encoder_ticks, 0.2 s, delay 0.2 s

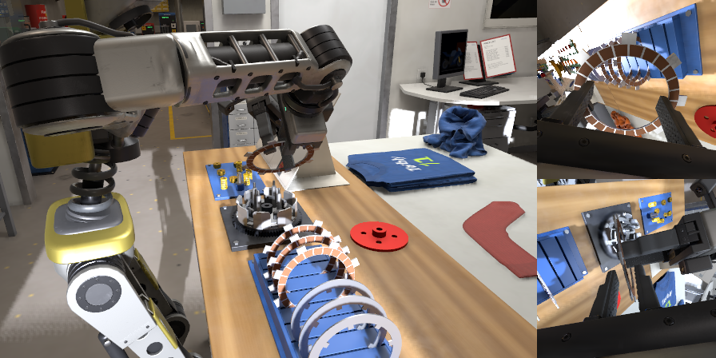R joints 54 114 -48 121 149 -74 16, 285 -314 267, 13 70 -70, 13 69 71, 22. L joints 88 -7 -82 92 -90 53 -126, 294 -265 224, -13 -70 -70, 65 47 -59, 81. Torso joints 434. Base. Camera -13 -915 468, 37 85 -37, 91 -41 -2
2657,3344,1497,3422,3744,1210,2227,22,3047,1967,1117,3090,1022,2653,612,81,434,0,0,2048

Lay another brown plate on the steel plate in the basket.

2658,3350,1508,3401,3745,1178,2226,22,3056,1973,1110,3096,1025,2672,629,83,434,0,0,2048
